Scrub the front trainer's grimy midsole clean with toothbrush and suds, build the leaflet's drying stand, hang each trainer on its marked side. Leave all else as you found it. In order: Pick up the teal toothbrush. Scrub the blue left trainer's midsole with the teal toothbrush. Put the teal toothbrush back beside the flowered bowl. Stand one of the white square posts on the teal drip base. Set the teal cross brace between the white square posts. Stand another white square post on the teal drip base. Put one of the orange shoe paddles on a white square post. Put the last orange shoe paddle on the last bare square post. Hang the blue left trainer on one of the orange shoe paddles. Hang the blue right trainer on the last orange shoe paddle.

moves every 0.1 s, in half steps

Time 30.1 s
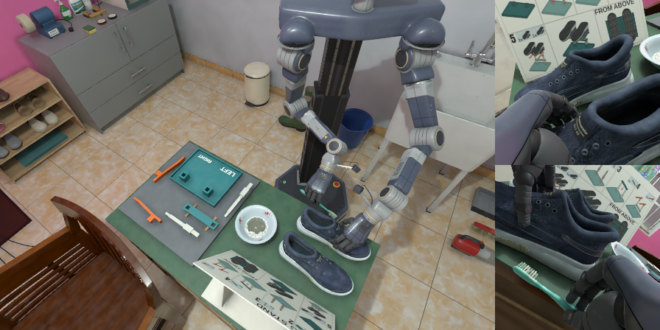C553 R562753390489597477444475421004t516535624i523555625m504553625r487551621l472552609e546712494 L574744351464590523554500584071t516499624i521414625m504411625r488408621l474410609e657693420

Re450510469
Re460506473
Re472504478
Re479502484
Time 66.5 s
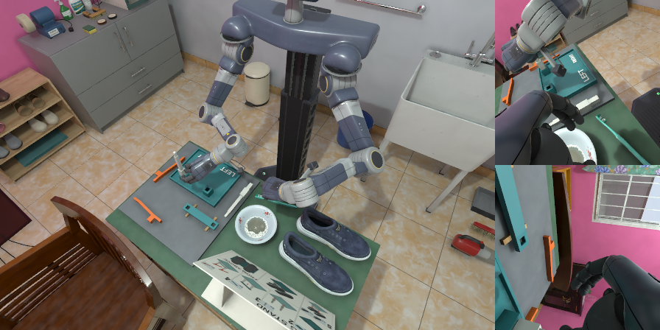C553 R434720405430562537450495414048t515515624i524578625m506578625r490541565l478539558e449707479 L520711376513598518581500441048t515484624i524422625m506422625r490460566l478461560e592685389

R526512416473502452500r500500502l501500501 L531476492e526468491
R519524418473502449500 L515488498e514480493
R513532421471504448500l500500501
R507540429470504450500
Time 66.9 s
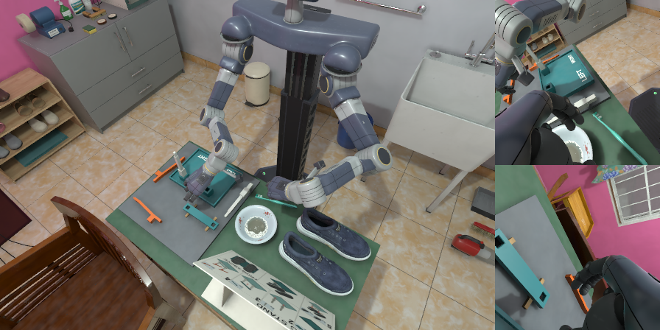C553 R439727386460589523446497416048t515515624i524578625m506578625r490541566l479539559e452703469 L523709374513598518581500441048t515484624i524422625m506422625r490460566l478461560e596681388

R503548439470502450500
R500550455473502452500 L499498504
R497548470473504458500
R495540488478504467500
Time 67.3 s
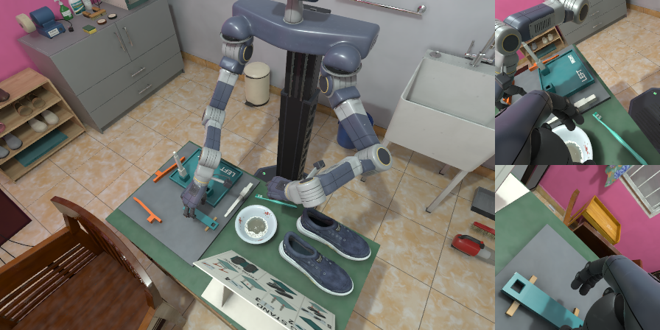C553 R441738375493600505443500418048t515515624i524578625m506578625r490541566l478539559e453705471 L523709375513598518581500441048t515484624i524422625m506422625r490460566l478461560e596681388

R494530498487502478500
R495514503494500489500
hold
hold
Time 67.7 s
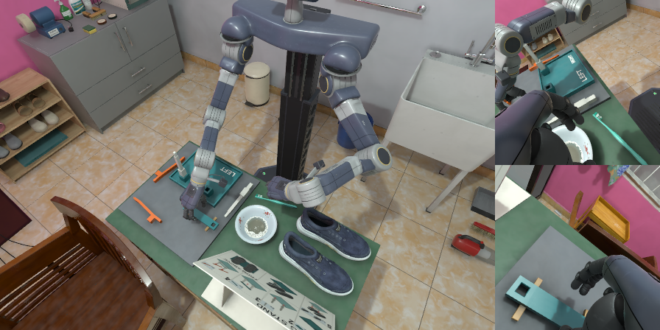C553 R440741375500600500443501418048t515515624i524578625m506578625r490541566l478539559e454707474 L523709375513598518581500441048t515484624i524422625m506422625r490460566l478461560e596681388

hold
hold
R499500504
R498500506
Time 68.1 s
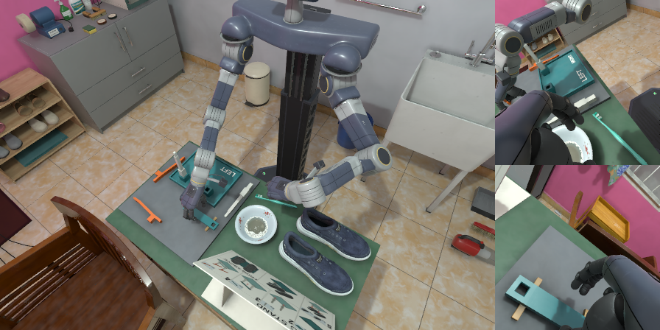C553 R440741375500600500443500418048t515515624i524578625m506578625r490541566l478539559e454707474 L523709375513598518581500441048t515484624i524422625m506422625r490460566l478461560e596681388

hold
hold
hold
R500516503
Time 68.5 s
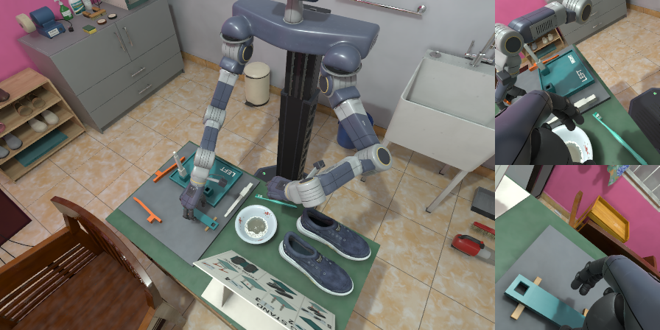C553 R440741375500600500443500418048t515515624i524578625m506578625r490541566l478539559e454707474 L523709375513598518581500441048t515484624i524422625m506422625r490460566l478461560e596681388

R500530503
R500522503e497500503
hold
hold
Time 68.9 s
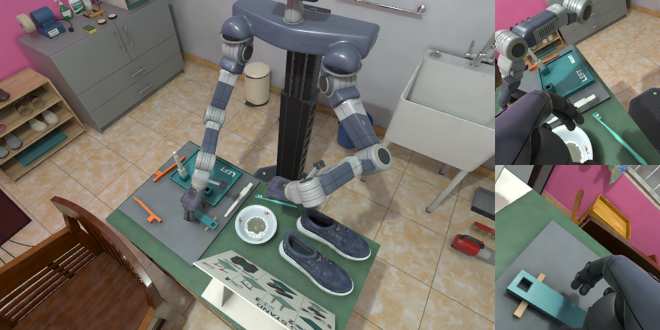C553 R440745375500600501443500418048t515515624i524578625m506578625r490541566l478539559e454707475 L523709375513598518581500441048t515484624i524422625m506422625r490460566l478461560e596681388

hold
hold
hold
hold
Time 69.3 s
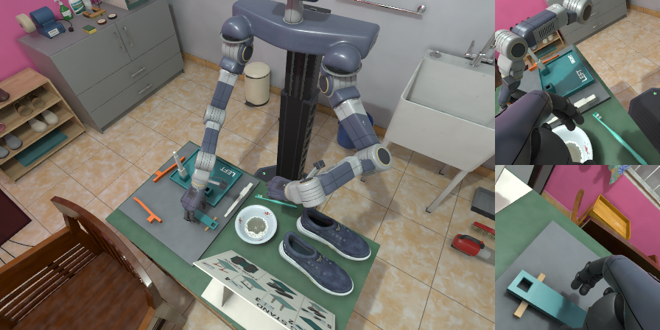C553 R440745375500600500443500418048t515515624i524578625m506578625r490541566l478539559e454707475 L523709375513598518581500441048t515484624i524422625m506422625r490460566l478461560e596681388

R502498501
hold
hold
hold
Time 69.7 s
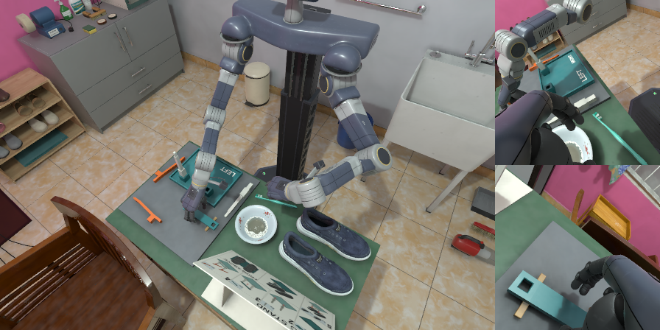C553 R440745375500600500443500418048t515515624i524578625m506578625r490541566l478539559e454707475 L523709375513598518581500441048t515484624i524422625m506422625r490460566l478461560e596681388

R500514503t500505500i500495500m500495500
R500528503
R499532504t500505500m500495500
R500524503t500504500i500495500m500495500
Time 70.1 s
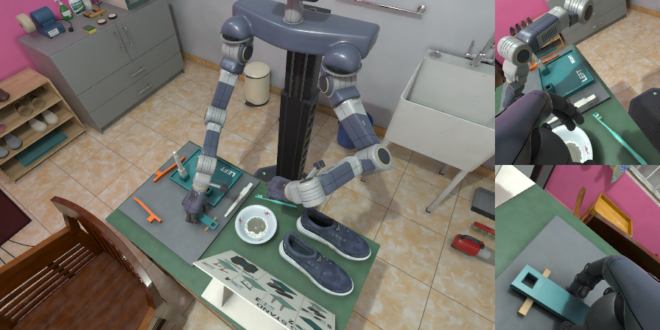C553 R440751375500600501443501418038t515520624i524573625m506573625r490541566l478539559e455708476 L523709375513598518581500441048t515484624i524422625m506422625r490460566l478461560e596681388

R500514503t500504500m500495500
Rt500504500i500496500m500495500
Rt500504500i500496500m500495500
Rt500504500i500496500m500495500
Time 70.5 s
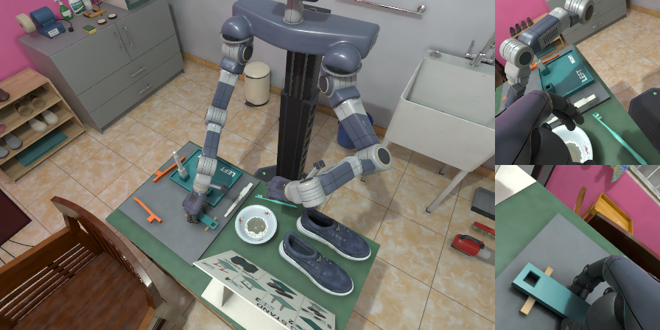C553 R440752375500600500443500418030t515523625i524568625m506568626r490541566l478539559e455708476 L523709375513598518581500441048t515484624i524422625m506422625r490460566l478461560e596681388

Rt500499500i500495500m500500499
Rt500504499i500499500m500498499r500500499
Rt501512497i499497499m500495498r500500497l501500498
Rt502519495i499495498m499492497
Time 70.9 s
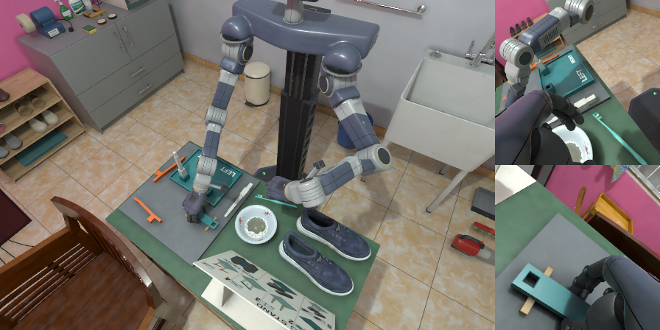C553 R440752375500600500443500418028t515524624i523568625m507567625r490541565l479539558e455708476 L523709375513598518581500441048t515484624i524422625m506422625r490460566l478461560e596681388

R500496503i499493498m499492497r500500497l501500497 L497500503
R499480504t501517496i499492498m499491497r500500497 L485508508
R496460505m500491497l501500498 L470518513
R482440514r500500497l501501498 L447526520
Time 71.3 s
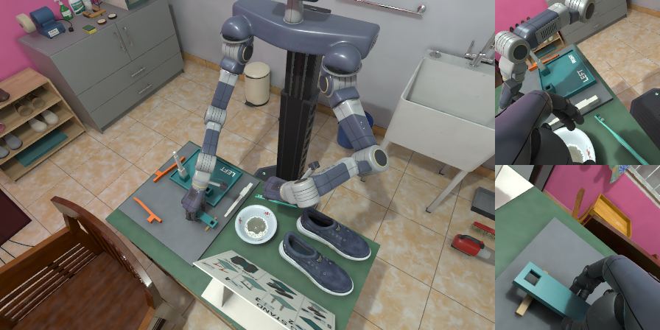C553 R440746376500600500443500418027t515525624i523567625m506567625r490540562l479540556e454708476 L518712376513597518581500441048t515484624i524422625m506422625r490460566l478461560e593682388

R468428528l500500498 L429532526
R453426538 L418536532e445508489
R446430546r500501497l500500498 L416536532e441506491
R442432551 L414534531e437504493
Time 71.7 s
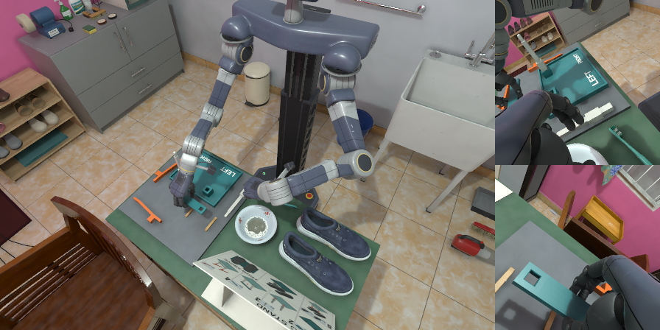C553 R429731384500600500443500418027t515525624i523567625m506567625r490541559l479540553e450708479 L500720382514597518580500441048t515484624i524422625m506422625r490460566l478461560e582684386

R440434554 L414536531
R440438556r500501498l500501498 L418544529
R443440556e467488519 L424550529
R443440559 L436556524
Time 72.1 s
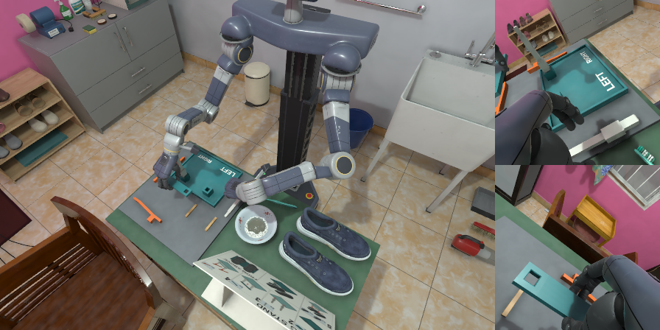C553 R416717396500600500443500418027t515525624i523567625m506567625r490542556l478541551e445706484 L482731389514597518580500441048t515484624i524422625m506422625r490460566l478461560e568686387

R444440560r499501499l500501499 L452560519
R450442563 L474552512
R456440565 L490538505
R473438570 L500520503
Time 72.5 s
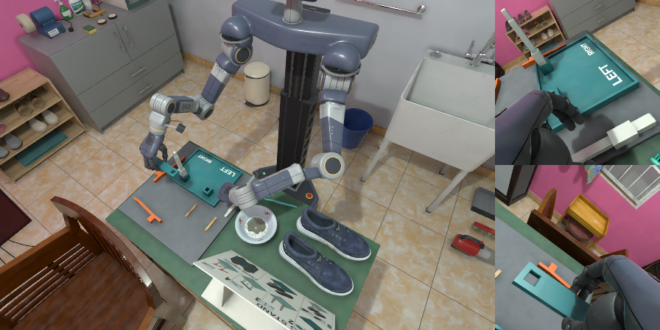C553 R405704411500600500443500418027t515525624i523567625m506567625r490543556l478542551e439704488 L477741391514597518581500441048t515484624i524422625m506422625r490460566l478461560e561689390

R490436571
R510438565
R522444551
R514456536
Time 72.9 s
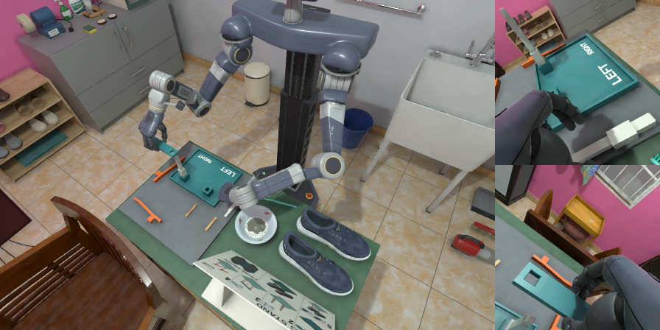C553 R407691424500600500443500418027t515525624i523567625m506567625r490543556l478542551e435702490 L477741391513597518581500441048t515484624i524422625m506422625r490460566l478461560e561689390

R501470523
R498486511
hold
hold
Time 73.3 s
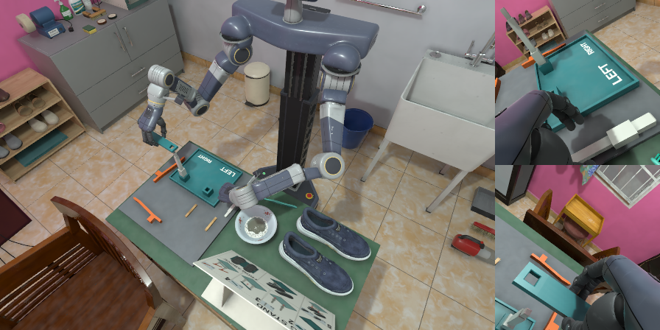C553 R406689426500600500443500418027t515525624i523567625m506567625r490543556l478542551e434700490 L477741391513597518581500441048t515484624i524422625m506422625r490460566l478461560e561689390

hold
hold
hold
R503498500t500516496
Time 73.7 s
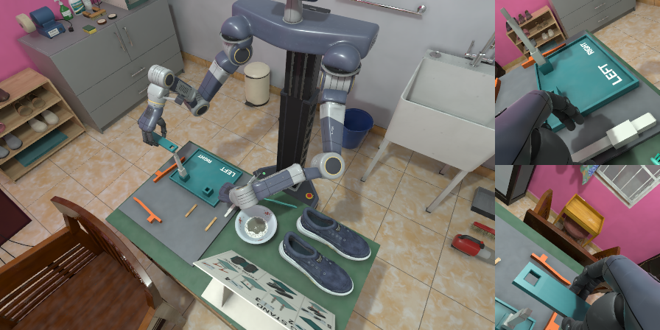C553 R407689426500600500443500418027t515525624i523567625m506567625r490543556l478542551e434700490 L477741391513597518581500441048t515484624i524422625m506422625r490460566l478461560e561689390

hold
R504498501
hold
hold
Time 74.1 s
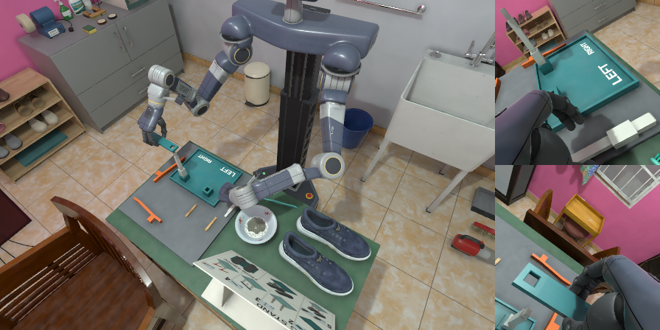C553 R407689425500600500443500418027t515525624i523567625m506567625r490543556l478542551e434700490 L477741391513597518581500441048t515484624i524422625m506422625r490460566l478461560e561689390

hold
L502516501t500495500i500505500m500505500e494496498
L500532500e490502502
L500536500t500495500i500505500
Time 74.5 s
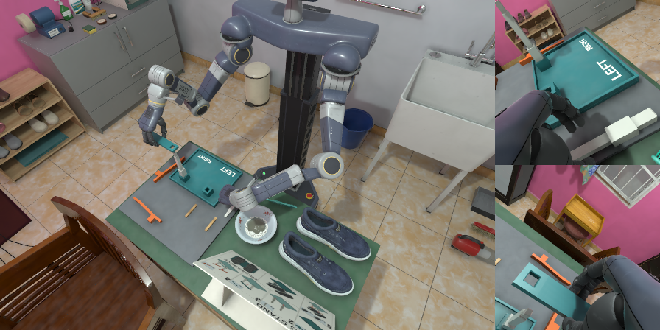C553 R407689425500600500443500418027t515525624i523567625m506567625r490543556l478542551e434700490 L476746391513597518581500441040t515481624i524426625m506426625r490460566l478461560e560689390

L502534501t500496500i500505500m500505500
L503530503t500496500i500505500
L503526503t500496500i500505500m500505500
L502514501t500496500i500505500m500505500
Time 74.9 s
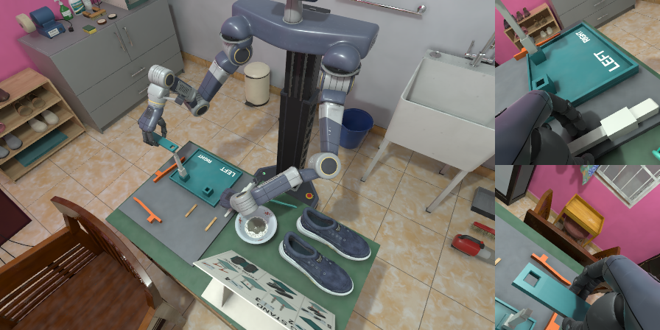C553 R407689425500600500443500418027t515525624i523567625m506567625r490543556l478542551e434700490 L476752391513597518581500441030t515476624i524432625m506431625r490460566l478461560e559692392

Lt500496500i500505500
Lt500495500i500505500m500505500
Lt500495500i500506500m500505500
Lt500495500i500506500m500505500
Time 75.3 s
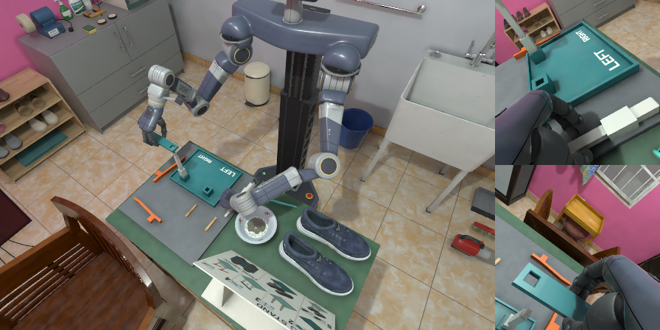C553 R407689425500600500443500418027t515525624i523567625m506567625r490543556l478542551e434700490 L476752391513597518581500441018t515471625i524438626m506438625r490460566l478461560e559692392

Lt500495500i500506500m500505500
Lt500495500i500506500m500505500
Lt500495500m500505500
Lt500500499i500501499m500505500
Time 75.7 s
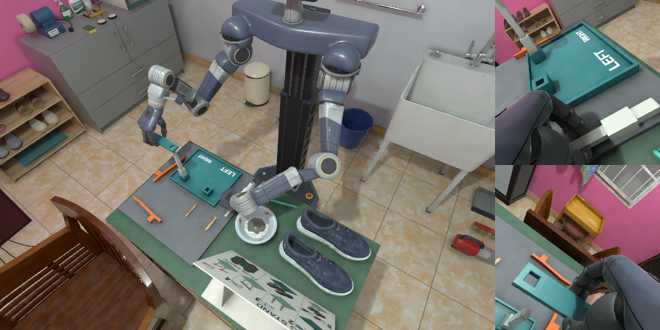C553 R407689425500600500443500418027t515525624i523567625m506567625r490543556l478542551e434700490 L476752391513597518581500441011t515468625i524443626m506442626r490460566l478461560e559692392

Lt500492498i499505498m500502499
Lt501485495i498507497m500504497r500500497l501500497
Lt502479493i498509497m500506496
L502496501t502481494i498509497r500500497
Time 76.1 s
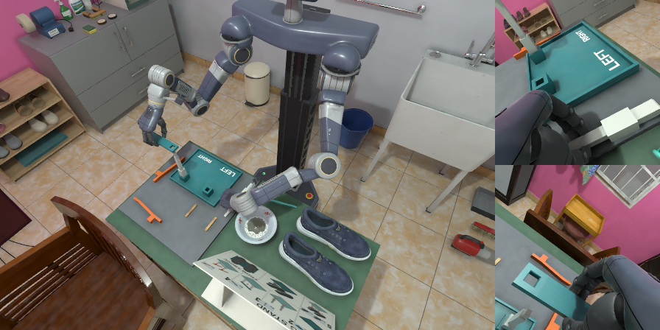C553 R407689425500600500443500418027t515525624i523567625m506567625r490543556l478542551e434700490 L476752391513597518581500441009t515467624i524443626m506442625r490460563l479461557e559692392

L503482503497500503500i498510497r500500497l501500497
L502464504492500506500m499508496r500500497
L499452507477500514500r500500497
L492442512462500525500r500500497l500500498e556502496
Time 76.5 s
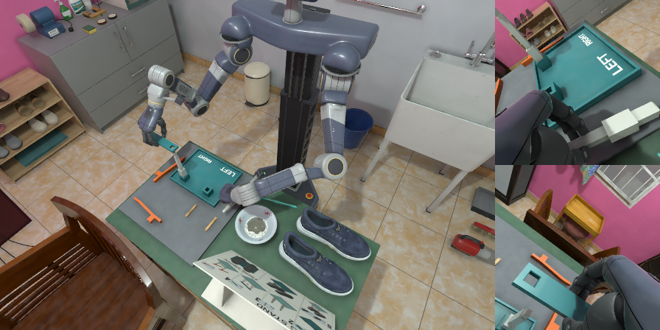C553 R407689425500600500443501418027t515525624i523567625m506567625r490543556l478542551e434700490 L475744391505600505581499441009t515467624i523443626m506443625r490460560l479461555e564692391

L482434521457498531500e552502498
L472430526454500534500
L461428529453500533500m500507497r500499498l500499498
L454430531453500533500
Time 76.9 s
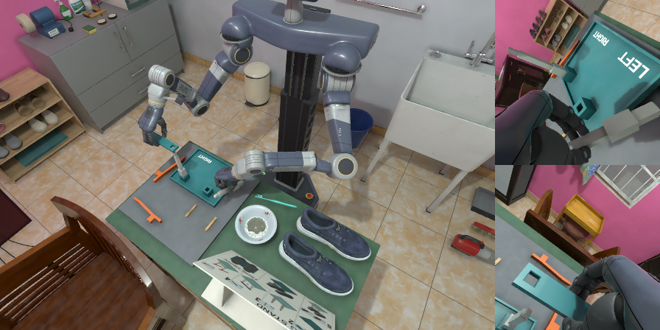C553 R407689425500600500443500418027t515525624i523567625m506567625r490543556l478542551e434700490 L467729395480593470581499442009t515467624i523443626m506443625r491460558l479460552e573693391

L451434532453500533500
L450440533451500534500r499499499l500499499
L451448532451500534500
L452460530451500534500
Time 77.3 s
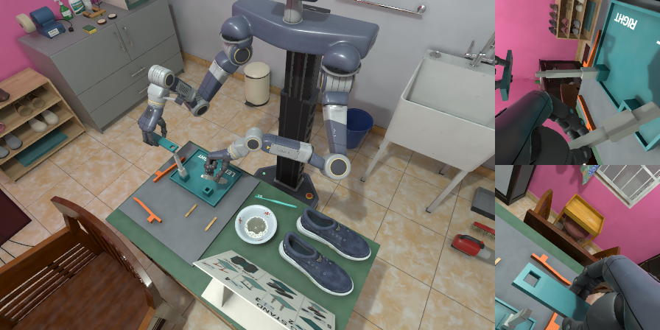C553 R407689425500600500443500418027t515525624i523567625m506567625r490543556l478542551e434700490 L455716401459569441582499442009t515467624i523443626m506442625r490459557l478459551e569696394

L456474526451500534500r500498499l500499500
L463488521451500534500
L474504517454500531500
L484518512459500528500
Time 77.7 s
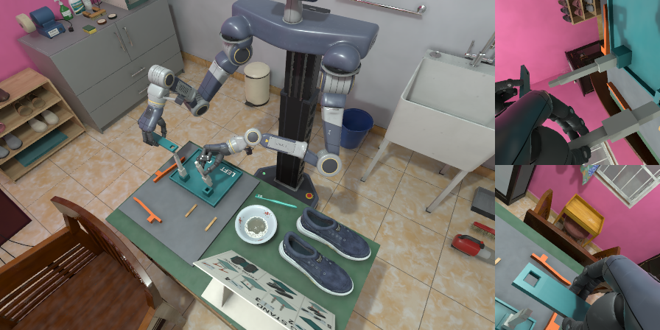C553 R407689425500600500443500418027t515525624i523567625m506567625r490543556l478542551e434700490 L447713405446533423582500443009t515467624i523443626m506442625r490457556l478458551e568708407

L493522508469500520500
L500518503480500514500
L503510500488500508500
hold
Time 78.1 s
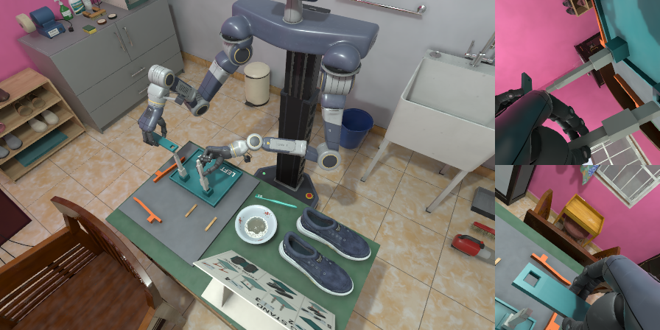C553 R407689426500600500443500418027t515525624i523567625m506567625r490543556l478542551e434700490 L446716405444518419582500443009t515467624i523443626m506442625r490457556l478458551e572716421

hold
hold
hold
hold
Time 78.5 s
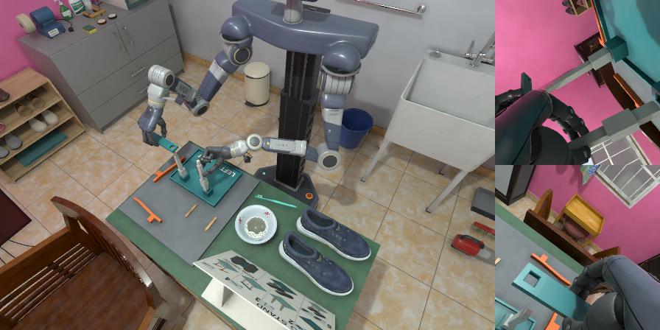C553 R407689425500600500443500418027t515525624i523567625m506567625r490543556l478542551e434700490 L446716405444518419582500443009t515467624i523443626m506442625r490457556l478458551e572716422

hold
L504498501
hold
hold
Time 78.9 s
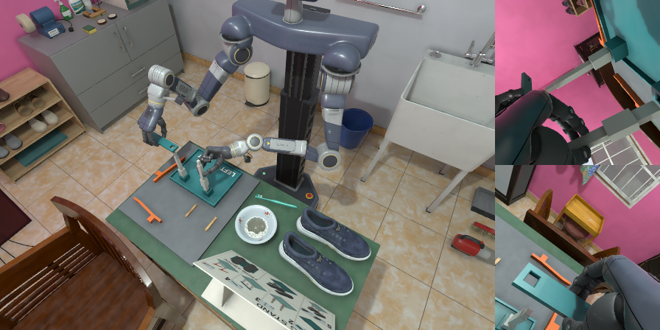C553 R407689425500600500443500418027t515525624i523567625m506567625r490543556l478542551e434700490 L446716405444518419582499443009t515467624i523443626m506442625r490457556l478458551e572716422

hold
L504500501503502500500
L504500501504502501500
L503500500504502501500
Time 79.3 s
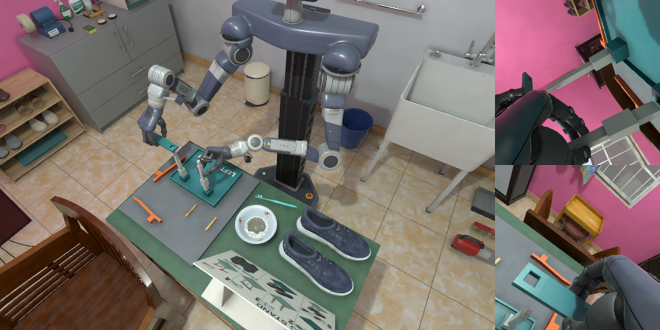C553 R407689425500600500443500418027t515525624i523567625m506567625r490543556l478542551e434700490 L446716405443519420581501442009t515467624i523443626m506442625r490457556l478458551e573716421

L503502500506502500500
L504504501504502501500
L504506501504502501500
L503514503
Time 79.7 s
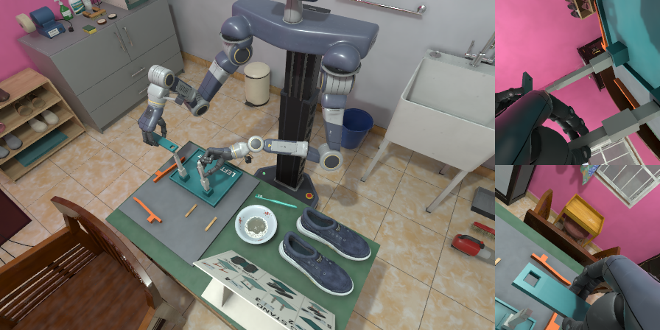C553 R407689425500600500443500418027t515525624i523567625m506567625r490543556l478542551e434700490 L446718405441522422580503441009t515467624i523443626m506442625r490457556l478458551e573716420

L502516501
L502510501
hold
hold
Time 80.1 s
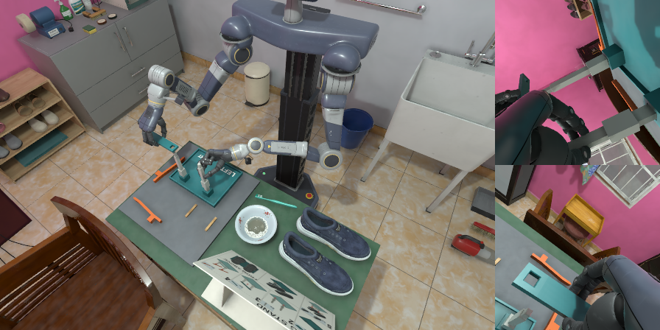C553 R407689425500600500443500418027t515525624i523567625m506567625r490543556l478542551e434700490 L446720405442522422580503441009t515467624i523443626m506442625r490457556l478458551e574716422

L504500501
hold
hold
L503512500
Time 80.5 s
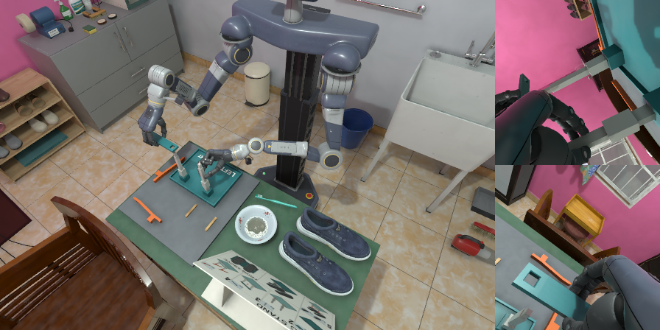C553 R407689425500600500443500418027t515525624i523567625m506567625r490543556l478542551e434700490 L446720405441522422580503441009t515467624i523443626m506442625r490457556l478458551e574717422

L503526500t503483494i499510496m499508496
L503528500
L502522501
L502512501
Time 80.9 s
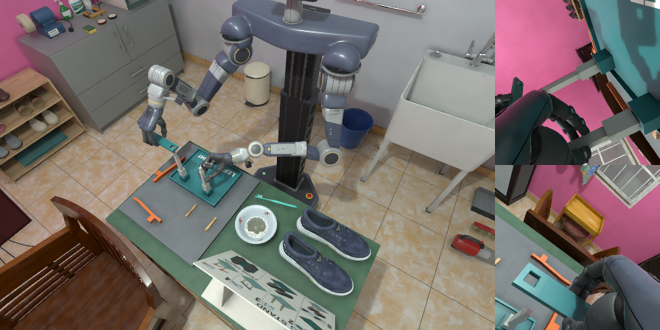C553 R407689426500600500443500418027t515525624i523567625m506567625r490543556l478542551e434700490 L446725405441522422580503441009t515467624i525444626m506443625r490457556l478458551e574718427

hold
hold
hold
R521506492 L504502501t502491498i499504499m500504499
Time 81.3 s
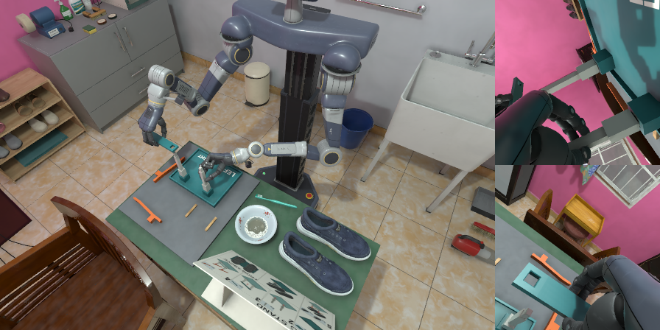C553 R407689425500600500443500418027t514525624i523567625m506567625r490543556l478542551e434700490 L446725405441521422580503441009t515467624i525444626m506443625r490457556l478458551e574718428

R543512482e512508495 L505502504500500500500t501500500i500500501m500501500
R566516470e518510489 Lt500502500i500499500m500499500
R580518464 L506502502t500502499i500497499m500497499
R585526460 L506500502t500503500i500495500m500496500
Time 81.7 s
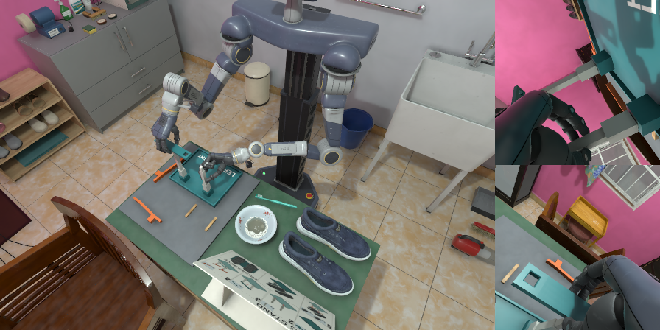C553 R422694418500600500443500418027t514525624i523567625m506567625r490543556l478542551e438703487 L447726405441522422580503441014t514470624i525441626m506441625r490457556l478458551e575719429

R577532464 L506496505t501507500i501489499m500492500r500501502l500501501
R554536475 L512494516t500514500i500483500m500484501r500503503l500500503
R529534488 L523488528502500501500t500513500i499484499m500484500r500502506l500501503
R513520498t501516496i500492498m499490496 L532480539511492502500r500501504l501502506
